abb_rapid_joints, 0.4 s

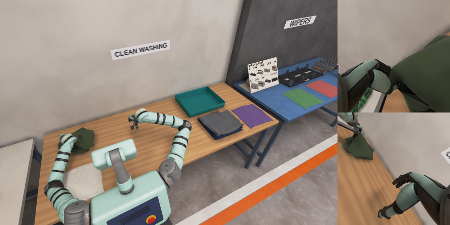R joints 96 72 -38 119 106 -108 86, 548 -164 243, 17 1 -98, 95 26 17, 70, tips 12 -2 104, 18 80 105, 3 81 105. L joints 74 45 -28 76 39 -96 85, 764 320 93, 32 19 -93, -80 -47 -37, 0, tips 14 -35 102, 18 -48 104, 3 -48 103. Torso joints 118. Base. Camera -310 -24 1064, 68 -33 -65, -44 -90 -2
T_ROB_R: MoveAbsJ [96.0,71.6,-38.3,119.1,106.4,-107.7,85.8], vmax, fine, tool0;
T_ROB_R: g_MoveTo 69.9;
T_ROB_R: Set_thumb [12.5,-2.0,104.5];
T_ROB_R: Set_index [18.2,80.5,105.2];
T_ROB_R: Set_middle [3.1,80.5,104.9];
T_ROB_L: MoveAbsJ [74.2,44.8,-27.7,76.3,39.4,-95.6,85.4], vmax, fine, tool0;
T_ROB_L: g_MoveTo 0.5;
T_ROB_L: Set_thumb [13.8,-34.9,102.2];
T_ROB_L: Set_index [18.3,-48.4,104.3];
T_ROB_L: Set_middle [3.4,-47.5,103.4];
Set_torso [117.8];
Set_base [0.0,0.0,0.0];

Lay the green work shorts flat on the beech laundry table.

T_ROB_R: g_MoveTo 70.0;
T_ROB_R: Set_thumb [12.6,-1.8,104.5];
T_ROB_R: Set_index [18.2,80.7,105.1];
T_ROB_R: Set_middle [3.1,80.8,104.9];
T_ROB_L: MoveAbsJ [76.9,46.5,-26.9,79.3,43.6,-99.0,83.9], vmax, fine, tool0;
T_ROB_L: g_MoveTo 0.0;
T_ROB_L: Set_thumb [16.9,-61.1,87.2];
T_ROB_L: Set_index [16.3,-28.4,95.3];
T_ROB_L: Set_middle [4.2,-39.1,100.2];
